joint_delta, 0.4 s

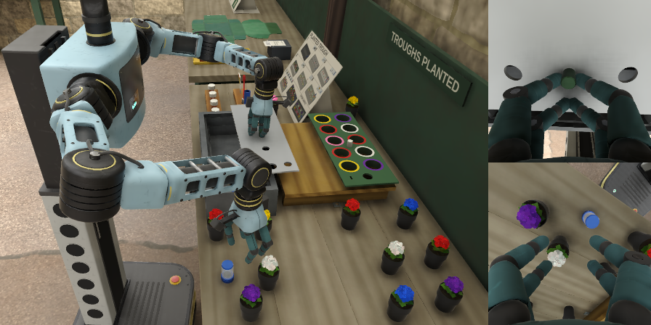R joints 111 72 -125 113 -89 74 91, 422 -326 152, 0 1 -100, -62 79 1, 48, tips 19 -33 131, 19 32 131, -19 32 131, -19 -32 131. L joints 66 41 -70 101 -102 102 -25, 448 166 158, -12 3 -99, 15 -99 -4, 12, tips 19 13 130, 19 -15 131, -19 -5 130, -19 5 130. Torso joints 744. Base. Camera 412 -983 862, 0 81 -59, 100 2 2

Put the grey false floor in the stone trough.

R500499500499500500500501t500500500i500501501m500501501r500499501 L449545488683499494638488t500482491i500529483m500528481r500472481 B500500500
